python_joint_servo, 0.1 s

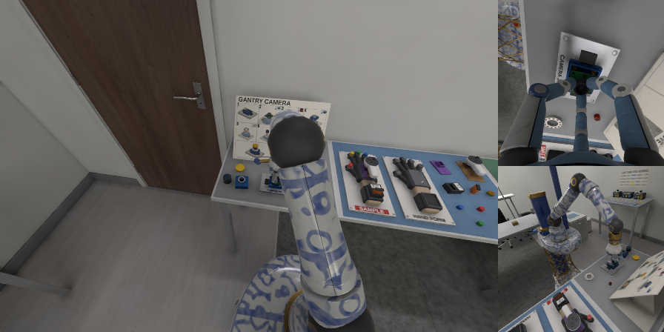R joints -33 42 -26 95 23 48 13, 543 123 54, 0 0 -100, 96 -27 0, 20, tips 0 -17 147, 16 9 146, -16 10 147. Torso joints 527. Base. Camera 17 163 726, 65 10 -76, 15 -99 0
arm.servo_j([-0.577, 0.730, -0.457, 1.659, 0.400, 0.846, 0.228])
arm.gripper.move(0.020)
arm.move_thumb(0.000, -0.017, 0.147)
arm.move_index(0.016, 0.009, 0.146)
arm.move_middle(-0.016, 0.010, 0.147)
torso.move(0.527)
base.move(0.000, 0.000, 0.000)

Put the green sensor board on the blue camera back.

arm.servo_j([-0.579, 0.732, -0.457, 1.658, 0.410, 0.847, 0.247])
arm.gripper.move(0.004)
arm.move_thumb(0.000, -0.011, 0.144)
arm.move_index(0.008, 0.005, 0.143)
arm.move_middle(-0.008, 0.005, 0.143)
